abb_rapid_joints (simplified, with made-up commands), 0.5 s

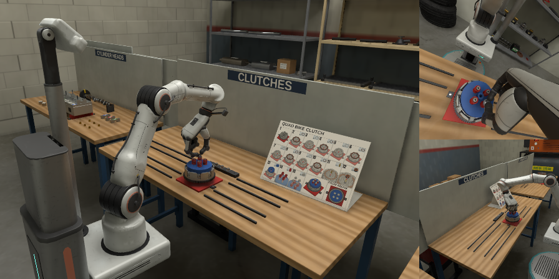R joints -17 26 78 -32 125 164, 544 165 120, 17 -5 -98, -96 19 -18, 0, tips 25 52 154, 26 80 157, 9 64 89, -14 61 80, -31 59 72. Torso joints 389. Base. Camera -380 -932 755, 62 69 -36, 75 -66 2
MoveAbsJ [-16.7,25.7,78.1,-31.8,124.6,164.3], v10, fine, tool0;
g_MoveTo 0.0;
Set_thumb [24.6,51.9,154.4];
Set_index [25.8,79.9,157.0];
Set_middle [9.0,64.3,89.0];
Set_ring [-14.0,60.7,79.8];
Set_little [-31.0,58.9,72.5];
Set_torso [388.7];
Set_base [0.0,0.0,0.0];

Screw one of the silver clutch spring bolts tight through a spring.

MoveAbsJ [-16.5,25.6,78.3,-31.6,124.1,163.8], v10, fine, tool0;
g_MoveTo 7.5;
Set_thumb [24.6,46.0,154.3];
Set_index [24.6,87.3,156.2];
Set_middle [9.0,63.8,93.1];
Set_ring [-13.9,58.2,81.8];
Set_little [-30.5,57.4,75.0];
